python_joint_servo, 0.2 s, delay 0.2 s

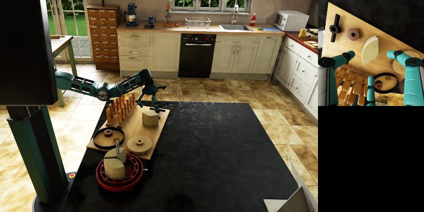R joints -15 64 56 38 -102 124, 634 213 173, 0 0 -100, -9 -100 0, 89, tips 0 -53 152, 46 26 152, -46 26 152. Torso joints 703. Base. Camera 977 -1010 952, -19 83 -53, 97 24 2
arm.servo_j([-0.255, 1.121, 0.982, 0.665, -1.776, 2.165])
arm.gripper.move(0.089)
arm.move_thumb(0.000, -0.053, 0.152)
arm.move_index(0.046, 0.026, 0.152)
arm.move_middle(-0.046, 0.026, 0.152)
torso.move(0.703)
base.move(0.000, 0.000, 0.000)

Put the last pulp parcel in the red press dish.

arm.servo_j([-0.255, 1.140, 0.983, 0.667, -1.792, 2.177])
arm.move_middle(-0.046, 0.027, 0.152)
torso.move(0.660)
base.move(0.000, 0.000, 0.001)
